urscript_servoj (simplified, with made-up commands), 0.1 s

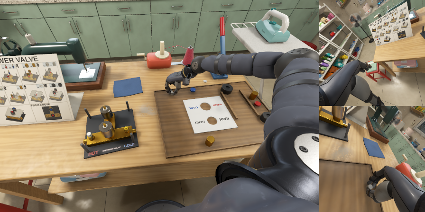R joints 82 66 -108 83 108 -30 -28, 574 -384 27, 0 0 -100, 85 53 0, 9, tips 15 35 124, 24 60 125, 6 58 125, -10 40 65, -21 39 59. L joints -36 63 86 133 86 -105 24, 291 466 314, 0 0 -100, -98 -18 0, 96, tips 15 12 123, 21 -106 124, 4 -106 125, -13 -107 122, -28 -104 102. Torso joints 641. Base. Head -30 50. Camera 117 -39 588, 56 -32 -77, -50 -87 0
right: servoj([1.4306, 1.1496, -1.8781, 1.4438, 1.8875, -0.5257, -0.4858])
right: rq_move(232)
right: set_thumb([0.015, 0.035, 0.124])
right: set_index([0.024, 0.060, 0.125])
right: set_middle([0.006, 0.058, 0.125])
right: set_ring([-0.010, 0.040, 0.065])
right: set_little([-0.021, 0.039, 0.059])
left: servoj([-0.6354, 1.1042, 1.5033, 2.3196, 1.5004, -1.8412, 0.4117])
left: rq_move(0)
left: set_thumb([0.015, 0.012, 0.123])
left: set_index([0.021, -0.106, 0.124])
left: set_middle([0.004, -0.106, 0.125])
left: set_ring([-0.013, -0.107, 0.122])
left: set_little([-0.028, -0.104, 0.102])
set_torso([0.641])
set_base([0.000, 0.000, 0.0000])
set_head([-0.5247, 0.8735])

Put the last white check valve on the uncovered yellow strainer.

right: rq_move(255)
right: set_thumb([0.016, 0.047, 0.120])
right: set_index([0.023, 0.055, 0.123])
right: set_middle([0.006, 0.053, 0.123])
right: set_ring([-0.010, 0.040, 0.062])
right: set_little([-0.021, 0.039, 0.056])
set_base([0.000, 0.000, -0.0004])
